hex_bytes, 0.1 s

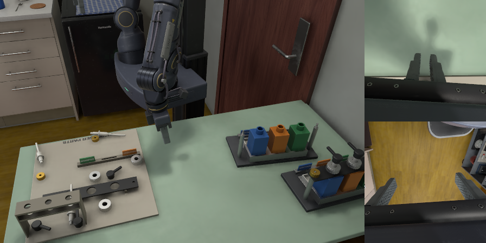R -461 470 1425, 0 100 0, 47 0 -88, 110. L -50 691 786, 17 99 -4, 23 -8 -97, 17. Base. Camera 775, 0 62 78, 100 -1 0

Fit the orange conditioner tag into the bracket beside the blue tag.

7FC8008018008008000006E17CC7BE7EA8287EED96800800800
